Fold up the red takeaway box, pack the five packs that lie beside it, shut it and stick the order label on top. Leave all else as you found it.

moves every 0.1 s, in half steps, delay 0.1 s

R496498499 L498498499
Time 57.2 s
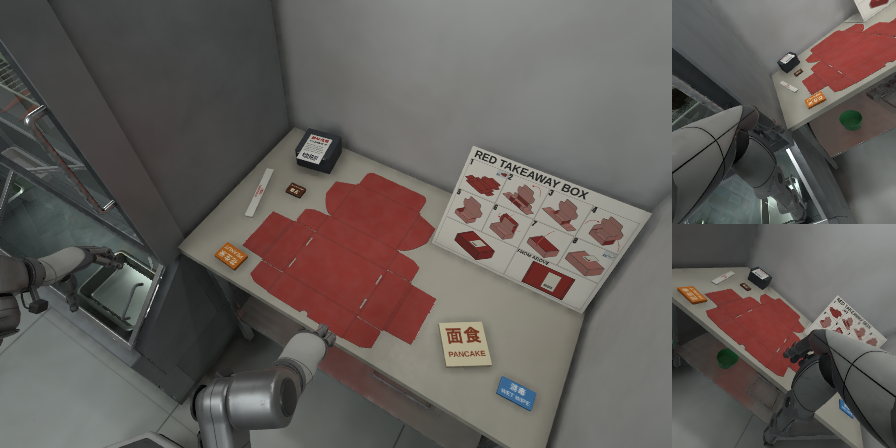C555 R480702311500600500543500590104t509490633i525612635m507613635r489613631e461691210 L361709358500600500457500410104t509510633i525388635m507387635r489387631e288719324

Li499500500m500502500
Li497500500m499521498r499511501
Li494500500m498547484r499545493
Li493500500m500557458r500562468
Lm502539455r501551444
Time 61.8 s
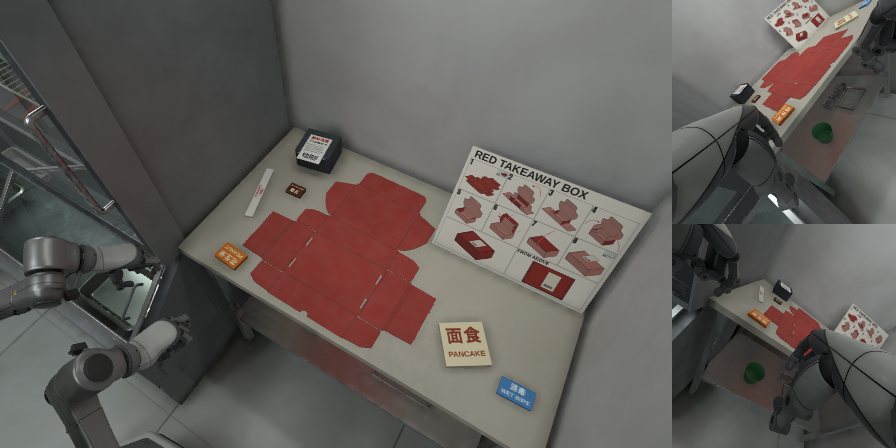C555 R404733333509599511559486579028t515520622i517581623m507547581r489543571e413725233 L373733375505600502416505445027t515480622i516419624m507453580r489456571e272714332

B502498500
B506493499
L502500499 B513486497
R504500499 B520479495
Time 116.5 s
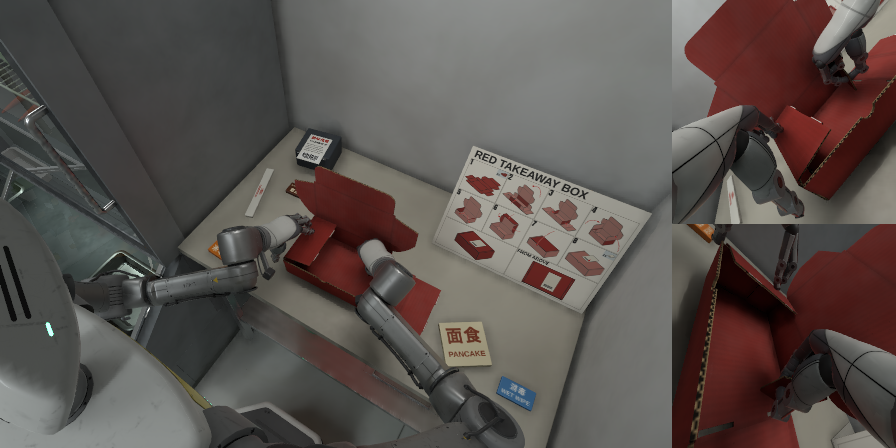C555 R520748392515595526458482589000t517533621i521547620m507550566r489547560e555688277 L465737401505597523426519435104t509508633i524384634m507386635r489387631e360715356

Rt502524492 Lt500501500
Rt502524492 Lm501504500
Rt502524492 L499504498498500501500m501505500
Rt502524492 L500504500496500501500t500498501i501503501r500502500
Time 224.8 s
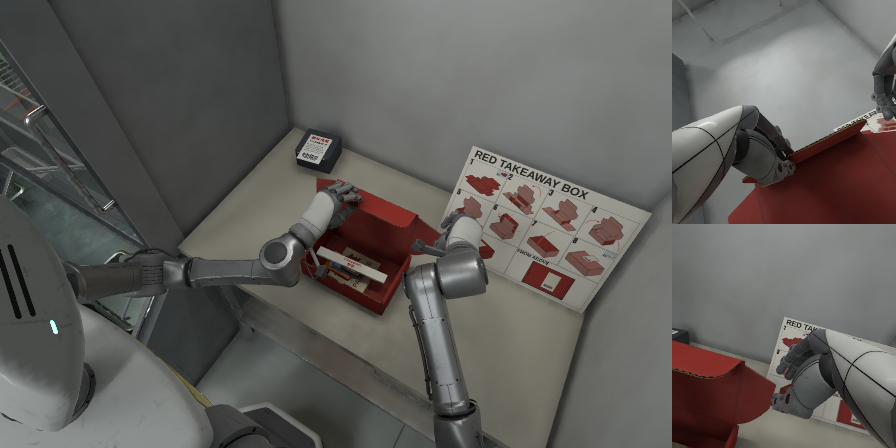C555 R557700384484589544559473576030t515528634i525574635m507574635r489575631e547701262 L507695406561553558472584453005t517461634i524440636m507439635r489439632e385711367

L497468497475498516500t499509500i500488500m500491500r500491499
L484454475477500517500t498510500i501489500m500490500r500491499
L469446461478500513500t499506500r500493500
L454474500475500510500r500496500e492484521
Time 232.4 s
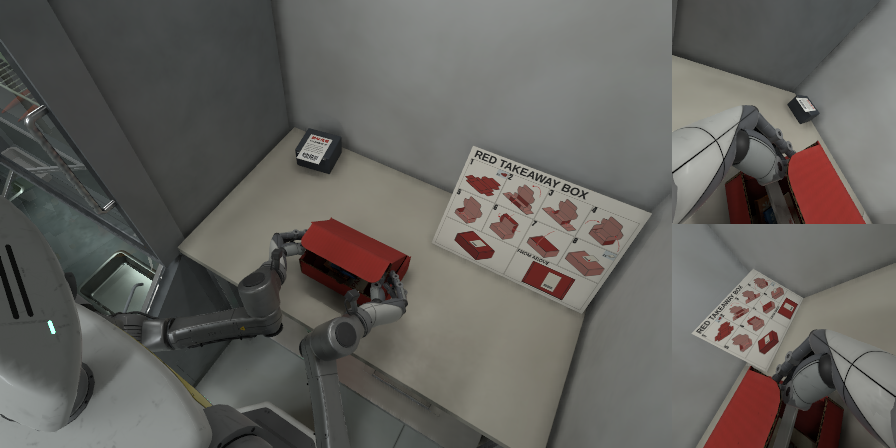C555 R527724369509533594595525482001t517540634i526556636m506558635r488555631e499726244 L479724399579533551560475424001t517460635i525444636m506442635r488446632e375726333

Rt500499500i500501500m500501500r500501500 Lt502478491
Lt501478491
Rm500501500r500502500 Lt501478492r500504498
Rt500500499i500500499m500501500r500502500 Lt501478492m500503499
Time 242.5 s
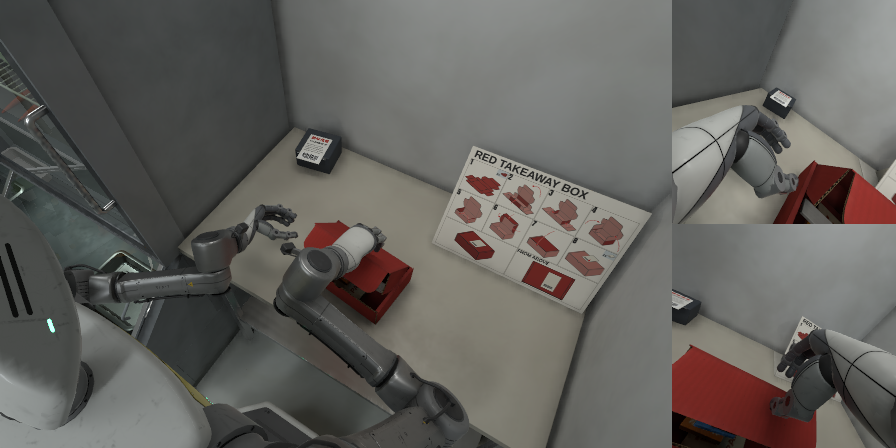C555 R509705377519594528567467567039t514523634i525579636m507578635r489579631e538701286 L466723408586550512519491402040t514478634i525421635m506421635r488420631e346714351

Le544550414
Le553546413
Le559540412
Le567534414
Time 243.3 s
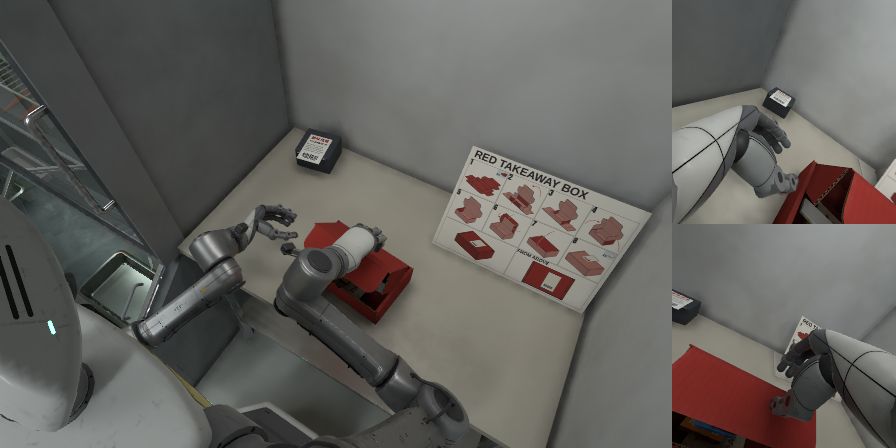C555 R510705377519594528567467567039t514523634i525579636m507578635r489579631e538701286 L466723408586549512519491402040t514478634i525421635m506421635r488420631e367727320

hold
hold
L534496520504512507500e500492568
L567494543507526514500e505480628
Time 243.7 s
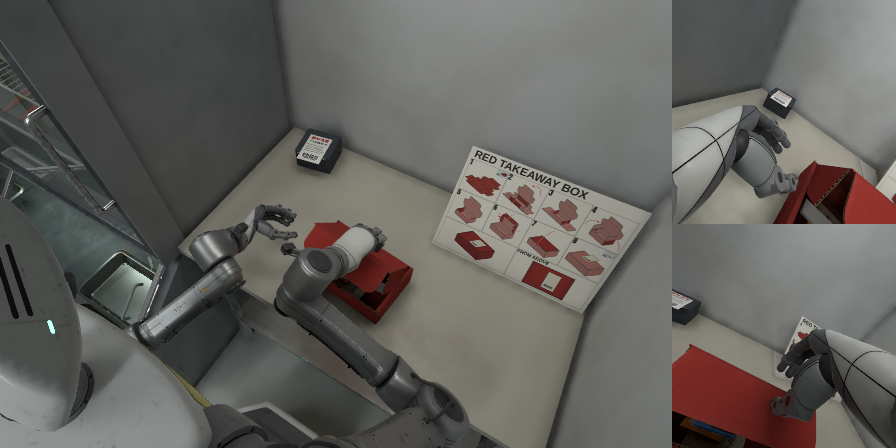C555 R510705377519594529567467567038t514524634i525579636m507578635r489579631e538701286 L469722409585551510516493402040t514478634i525421635m506421635r488420631e367726325

L579494554507532519500
Rt500499500 L577492554507532519500
L575488551507532519500
R497500495 L576488549507532519500
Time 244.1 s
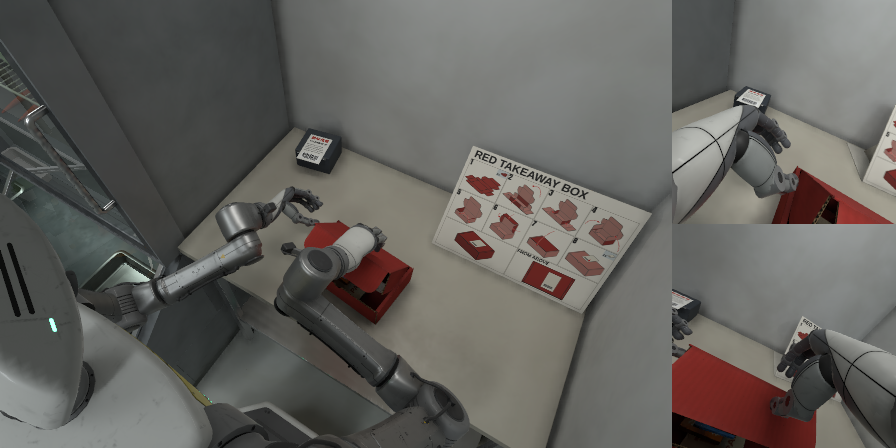C555 R510705377519594528567467567039t514523634i525579636m507578635r489579631e538701286 L486722420578562494493499400040t514478634i525421635m506421635r488420631e372719354

R495510488499504502500 L578490550509532519500
R493522481495508505500 L581492547509532521500e552426614
R490528477493510504500 L584498533507532521500
R490528477495510505500 L589508516507530519500
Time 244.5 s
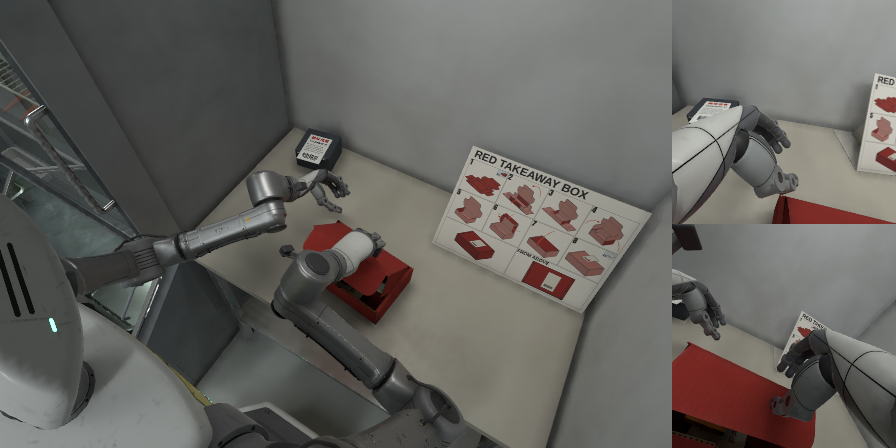C555 R508709374518595525570470564038t514524634i525579636m507578635r489579631e535704285 L503722429565573480469501405040t514478634i525421635m506421635r488420631e384704377

R492528477495510505500t500498501 L587522484507524514500
R492526477495510505500 L584532458507520512500
R494516484 L581538445505518512500
R498504493498502499500t500499500 L580540441506518510500
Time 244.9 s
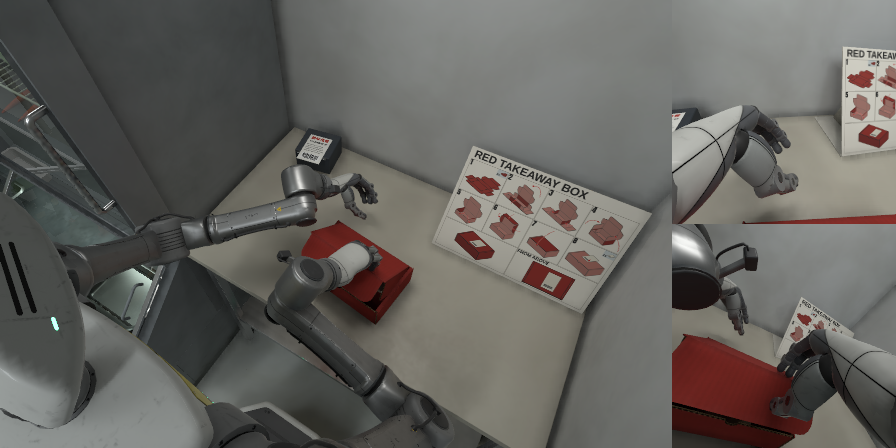C555 R506714370516597521575474561041t514522635i525579636m507580635r489579631e531707283 L521729423554580473454501411040t514478634i525421635m506421635r488420631e400699380

Rm499499500 L579542438506516510500e576486487
L571538445504516509500e570476494
L544522466503510505500e546480500
Rt500501500 L514506487
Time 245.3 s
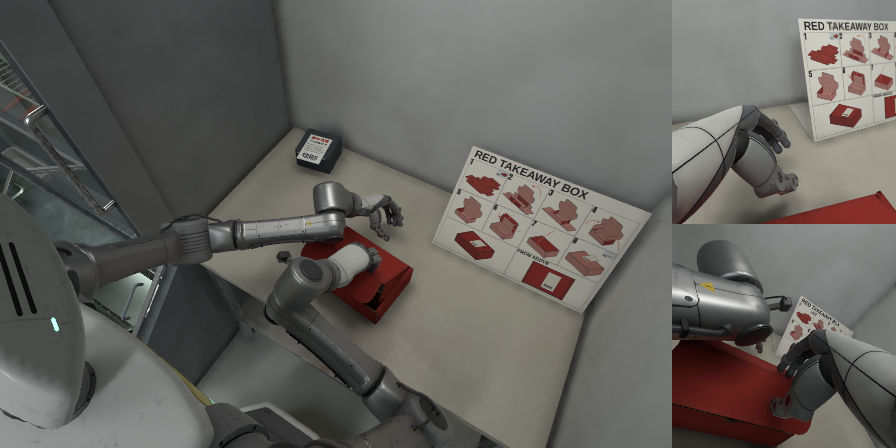C555 R507714370516597520575475561042t514521635i525579636m506579635r489579631e531707283 L535737412546584470444500417040t514478634i525421635m506421635r488420631e413695378

Rt500501499m500499500
Rt500502499
Rm500498500
hold
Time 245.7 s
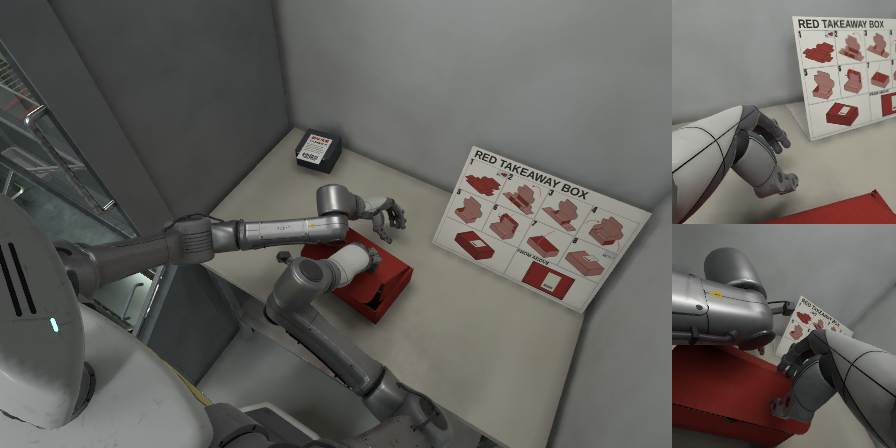C555 R507714370516597520575475561041t514522634i525579636m506579636r489579631e531707283 L535737412546584470444501417040t514478634i525421635m506421635r488420631e413695378

Rm500498499 L496500493
R498500499m500498499 L489504487499500502500
R500510500t500502500 L484506481
R502528501498500501500e505502491 L482508481
R505538503503500497500m500498500e507502483 L488506484500498500500
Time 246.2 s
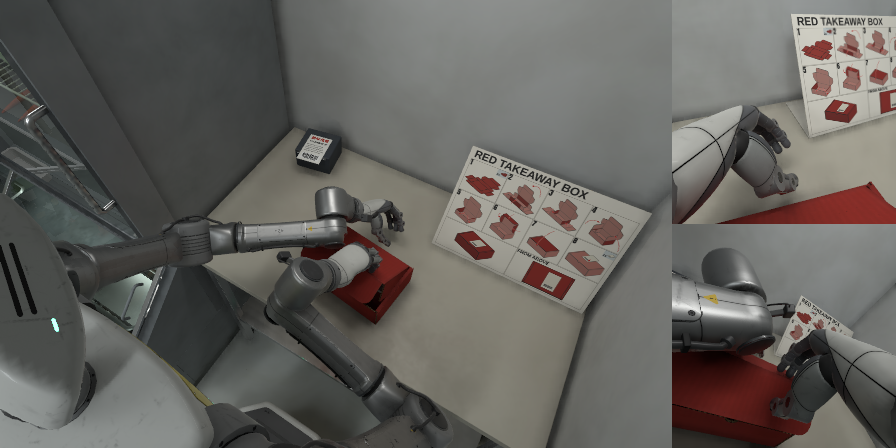C555 R507716370516597520575475561041t514522634i525579636m506579635r489579631e531707282 L533739409545584470444500417040t514478634i525421635m506421635r488420631e410698377

R508536508515500490500e509502475
R508532510523500483500t501504500e509504473
R506530508524500482500t501506500 L499500498
R502534501521500485500t501507500m501500500
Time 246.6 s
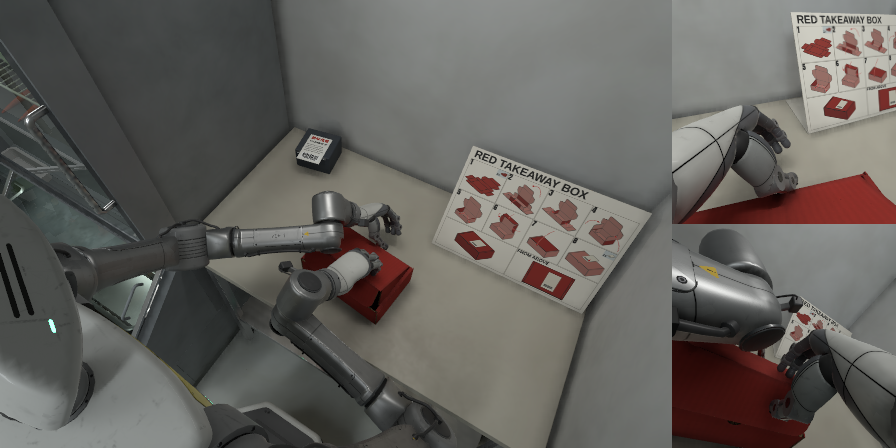C555 R508723372525592530573462557042t513519634i525579636m506577635r489579631e533708277 L532739408545584470445500416038t514476634i525421635m506421635r488420631e410699376

R494540492516500488500m500501501
R492534492511500491500t501507499m500502500 Lt499504500
R495518497t501507499
Rt501508499
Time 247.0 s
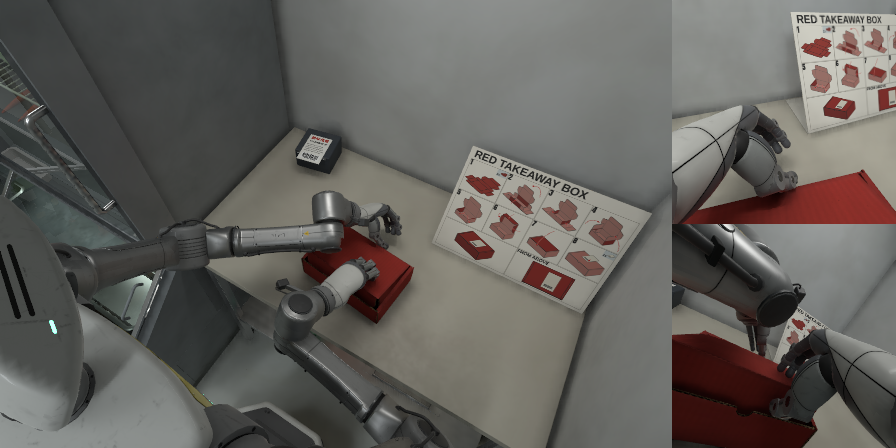C555 R508729371532587538569451553042t514521634i525579636m507580635r489579631e531711273 L532739408545584470445500416037t514474634i525421635m506421635r488420631e410699377

Lt499505501
Rt501508499 Lt499506501
R496500499495498505500t501509499m500498501 L494478507
R487496494485494510500e504494509 L485438519t499506500
R480492490477492515500m499496500e503494513 L472410534504500499500t500502500
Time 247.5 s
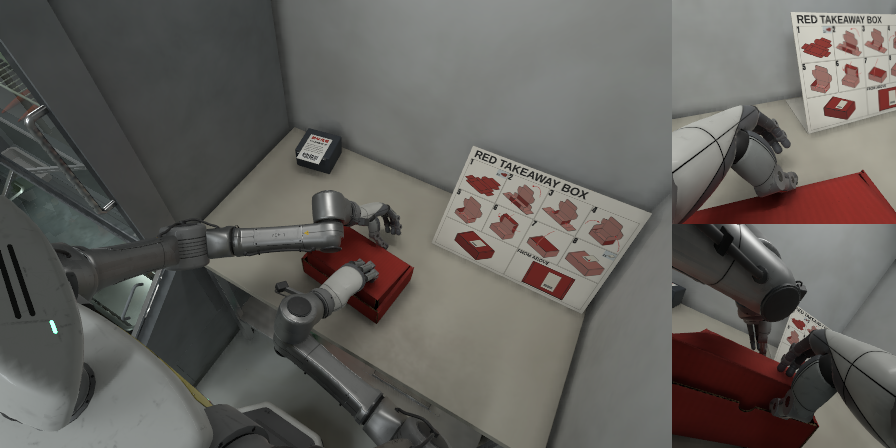C555 R507730371530589536570454556041t514523634i525579636m507582636r489580631e532710274 L531736409545584470445500416042t514479634i525421635m506421635r488420631e408697379

R475492487474492518500t501505499m499494499e498496516 L461410543510498501500t500498500
R476500487474494518500t499497500m499494499 L450434549518492501500
R484510491474496518500t499494501m500494499 L440466552527488499500t500498500
R491520494476498518500 L436492553533486501500e451516499
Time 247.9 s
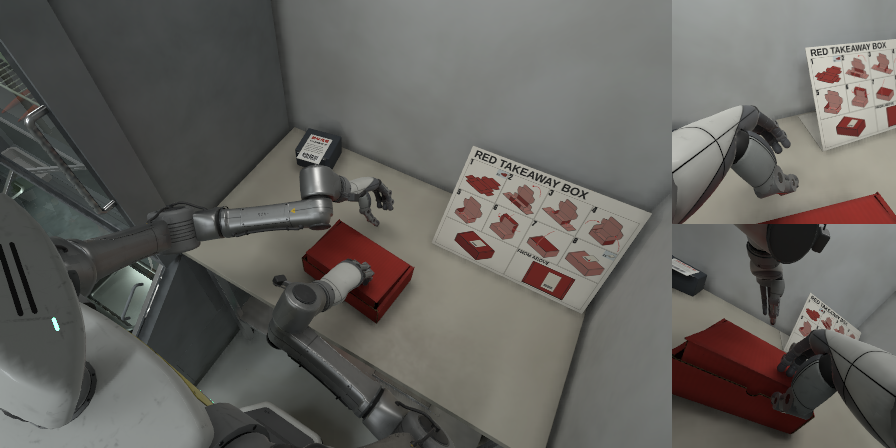C555 R502730368516597520571474566036t515527634i525579636m506580636r489579631e531710276 L522720420546587481449509415041t514478634i525421635m506421635r488420631e399694385

R495530495479500517500m500496499 L433502555535486501500e450518493
R499526498484500512500m500497499 L433504555535486499500e454522486
R499512498t500499500 L436504553535486499500e458526480
L436506553537484500500e462526479
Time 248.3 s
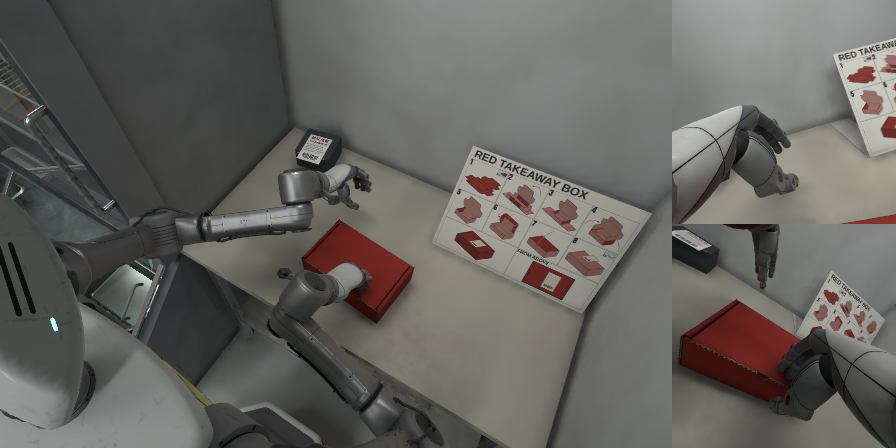C555 R501735367506600506572491569037t514524634i525579636m506576635r489579631e529711277 L508720433546588508458530415040t514478634i525421635m506421635r488420631e389699382

Rm500502500 L435506555537484500500e465526476
Ri499499500m500503501 L449506542529490502500
L474504518514496502500
Ri499498500 L493500502504498499500
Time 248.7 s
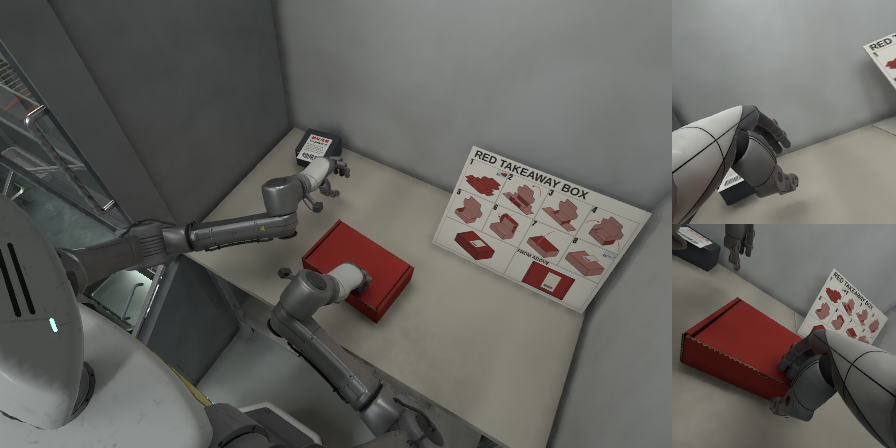C555 R501735367506600507572491569039t514523634i525580636m506577635r489579631e529711277 L497721444544584532465549420040t514478634i525421635m506421635r488420631e382703379

Rm501502500
hold
R509484505499498502500t501504500i500496500m500497500r500497500 L487500511508496500500
R525454513499494502500t501506500i500494500m500495500r500496500 L460502535523490500500
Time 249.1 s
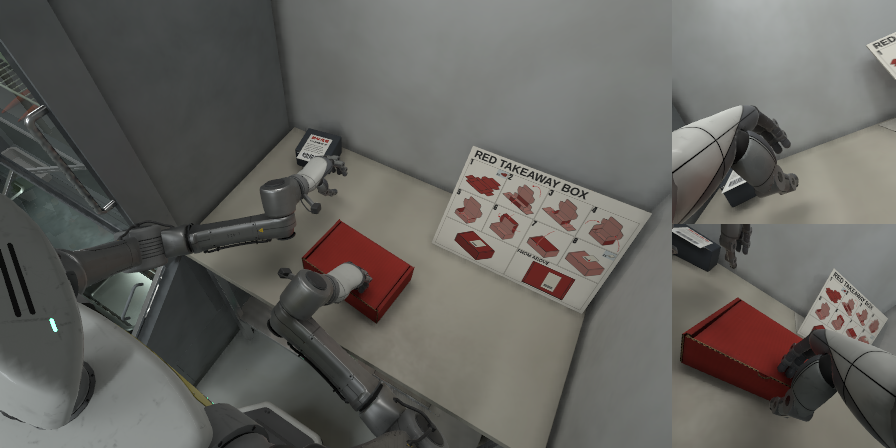C555 R501735367506600506572491569039t514523634i524578636m507579635r489579631e530710277 L496721444544583533466550420040t514478634i525421635m506421635r488420631e382703378

R548442521498488506500i501494500m500495500r500496500 L441506550533486501500
R569456527496482507500t501505500i500494500m500495500r500496500e562454502 L435506555535486499500e480520476
R585474531494478509500t501504500i500494500m500495500r500496500e570448494 L435506555535486499500e482514481
R591478533495476511500t501504500i500494500m500495500r500496500e567446489 L435508555537484500500e487510486
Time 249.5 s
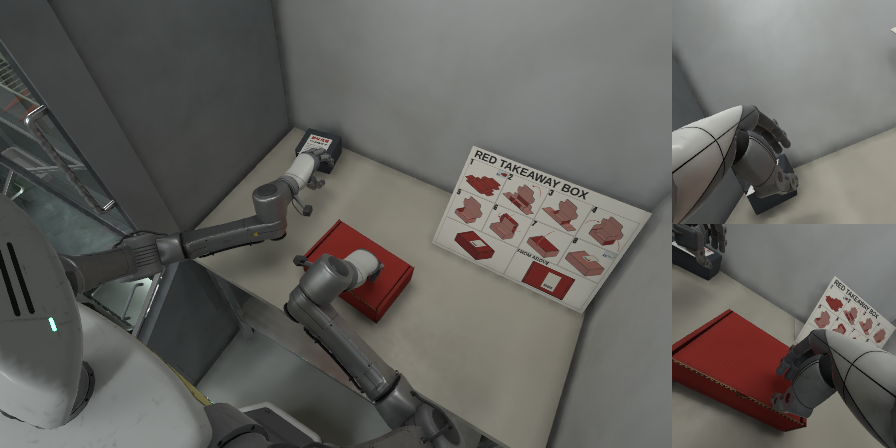C555 R513726372501600504565496576025t515530634i525570636m507571635r489573631e541702278 L484722456540573556473567431040t514478634i525421635m506421635r488420631e377707373

R589480532495474511500t501504500i500494500m500495500r500496500 L438510554537484500500e488502497
R589478532495474511500t501504500i500494500m500495500r500496500 L438510554535486499500e486490513
R569482527498482508500t501504500i500494500m500495500r500496500 L449506542527490501500
R534488511501492504500t501504500i500493500m500495500r500496500 L474502520515496500500
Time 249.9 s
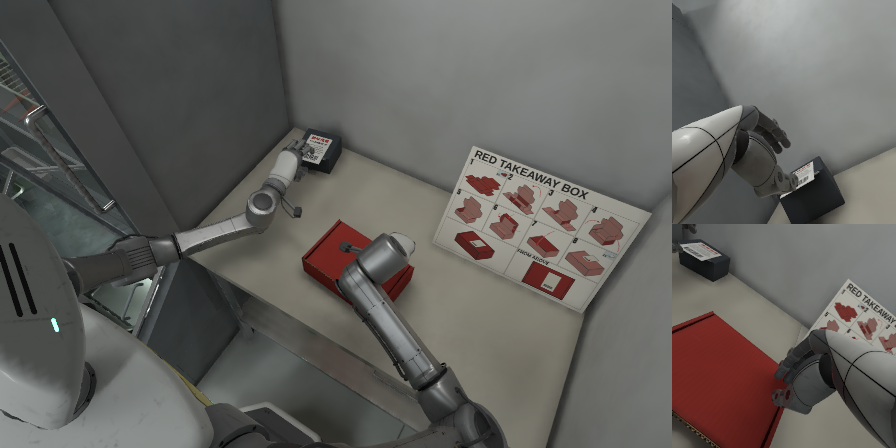C555 R532722379492600498550505587013t516535634i525563636m507565635r489568631e553691276 L470723469532556577480583448040t514478634i525421635m506421635r488420631e374707374

Rt501504500i500493499m500495500r500496500
R499498498t501504500i500495499m500495500r500496500 L499496498500500500500
Rt501504500m500495500r500496500
Rt501504500m500495500r500496500
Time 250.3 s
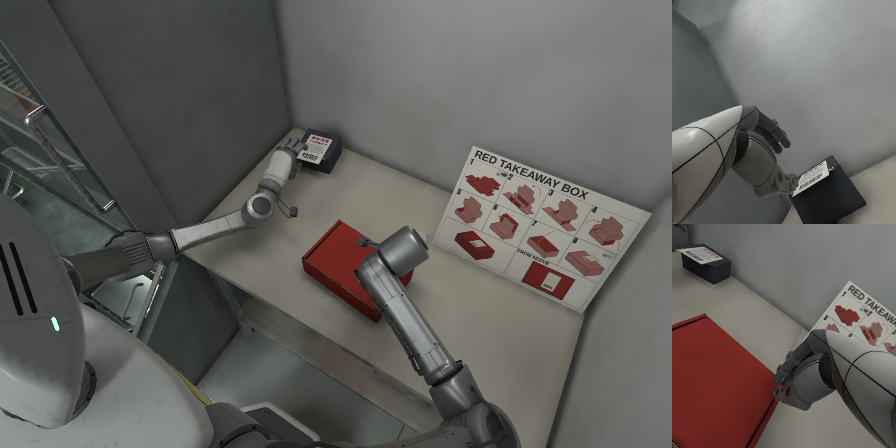C555 R534721380491600498548506588001t517540634i525555635m507559636r489563631e553690276 L469723470531553579480585451040t514478634i525421635m506421635r488420631e373706374

Rt501504500r500496500
Rm500499500r500495500 L500502500t500497500i500501500m500501500r500502500
Rt500505498i499497499m500498499r500495500 L502528507t501494500i500505500m500505500r500505500
Rt501512495i498493497m500496498 L506554516
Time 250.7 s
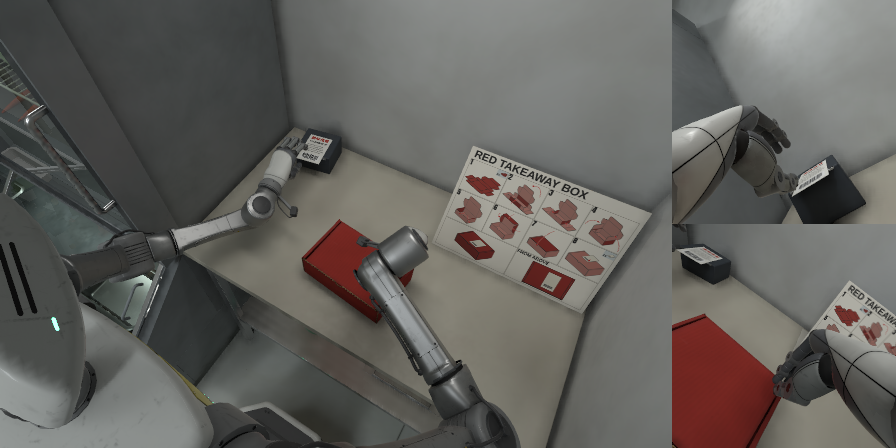C555 R534721380491600499548505588000t517543635i525555635m507555636r489557631e553690276 L469724471531553579480585451038t514476634i525422635m506422635r488422631e375706375

Rt501512495i498492497 L510558523t501495500i500505500m500505500r500505500
Rt500503499i500497499m500500499 L511546528t501495500i500505500m500505500r500505500
Rt500502500m499500500 L513524535t501495500i500505500m500505500r500505500
Ri500498499 L513504537t501496500i500505500m500505500r500505500
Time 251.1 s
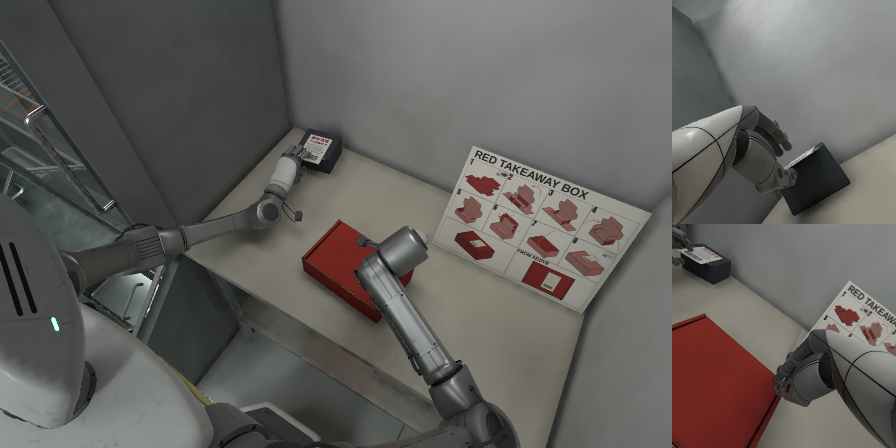C555 R534721380491600499548505588000t518544634i525555635m507554635r489555631e553690276 L471736477531553579480585451024t515469634i525429635m506429635r488428631e384702379

Rm500499500 L509496521t501496500i500505500m500505500r500505500
Rt500503499 Lt501496500i500505500m500505500r500505500
Rt500503499 L499498498t501495500i500505500m500505500r500505500
Rt500503499 Lt501495500i500505500m500505500r500505500
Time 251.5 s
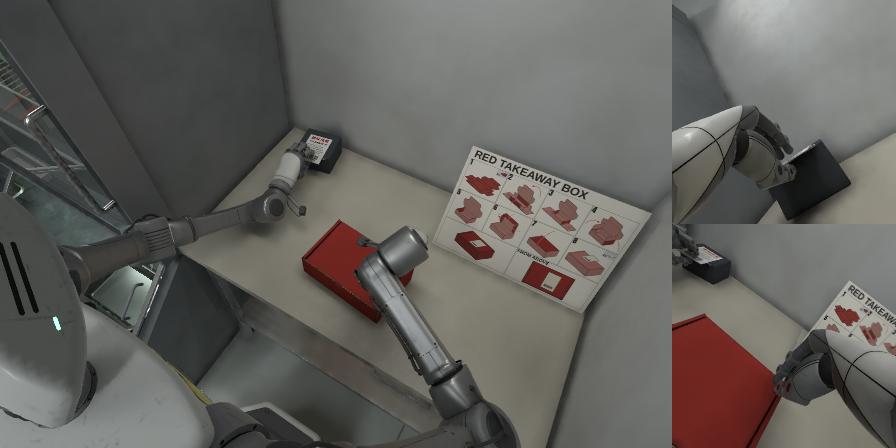C555 R534721380491600499548505588000t518544634i526555635m507554635r489555631e553690276 L473736481531553579480585451012t516464634i525436635m506435635r488435631e387700381

Rt500503499i499497499 Lt501495500i500505500m500505500r500505500
Rt500503499 Lt501496500i500505500m500505500r500505500
Rt500503499 Lt501496500i500506500m500505500r500505500
R499498498t500503499 Lt501495500i500501500m500501500r500504500
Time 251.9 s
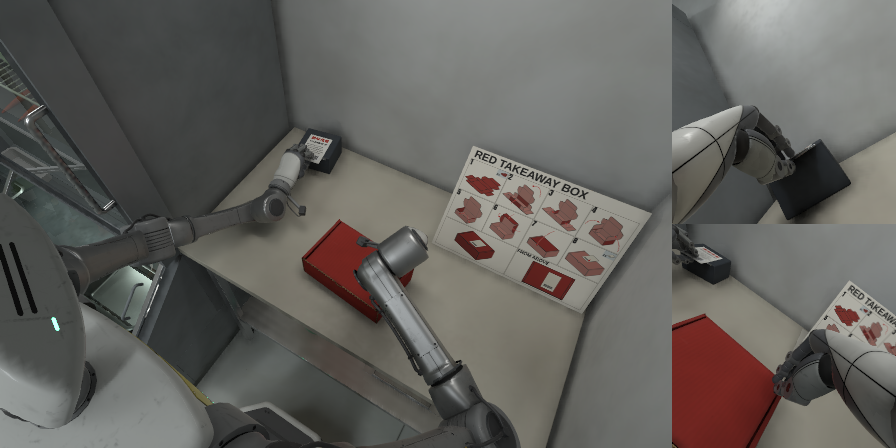C555 R534721380491600499548505588000t518544634i525555635m507554635r489555631e553690276 L473736481531553579480585451002t517460635i525441636m506441636r488441631e387700381

Rt500503499 Lt500497499i499503499m500501499r500504500
Rt500503499 L500496500t501492497i499505498m500502498r500504500
Rt500503499 L501482498t501489496i498508497m500504498r500502499
Rt500503499 L499468496t501487495r500503499
